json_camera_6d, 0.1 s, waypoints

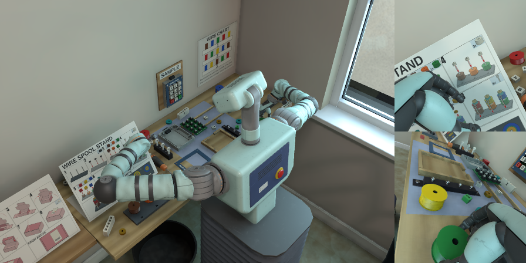R 350 -57 2180, 2 91 41, -100 6 -7, 33, tips 12 7 105, 13 69 105, 5 37 62. L -271 99 1778, 17 54 83, 82 39 -42, 24, tips 12 -14 105, 13 -65 106, 5 -36 62. Base. Camera 1441, 0 -74 -67
{"right": {"position": [0.350, -0.057, 2.180], "rotation": [0.085, 0.404, -0.911, -0.996, 0.056, -0.068], "gripper": 0.033, "thumb": [0.012, 0.007, 0.105], "index": [0.013, 0.069, 0.105], "middle": [0.005, 0.037, 0.062]}, "left": {"position": [-0.271, 0.099, 1.778], "rotation": [0.547, -0.748, 0.375, 0.819, 0.387, -0.423], "gripper": 0.024, "thumb": [0.012, -0.014, 0.105], "index": [0.013, -0.065, 0.106], "middle": [0.005, -0.036, 0.062]}, "base": [0.000, 0.000, 0.000]}

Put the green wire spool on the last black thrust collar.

{"right": {"position": [0.350, -0.057, 2.180], "rotation": [0.088, 0.408, -0.909, -0.996, 0.060, -0.069], "gripper": 0.031, "thumb": [0.013, 0.009, 0.105], "index": [0.013, 0.066, 0.105], "middle": [0.005, 0.037, 0.062]}, "left": {"position": [-0.271, 0.099, 1.778], "rotation": [0.547, -0.749, 0.374, 0.819, 0.387, -0.423], "gripper": 0.025, "thumb": [0.012, -0.014, 0.105], "index": [0.013, -0.065, 0.106], "middle": [0.005, -0.036, 0.062]}, "base": [0.000, 0.000, -0.001]}
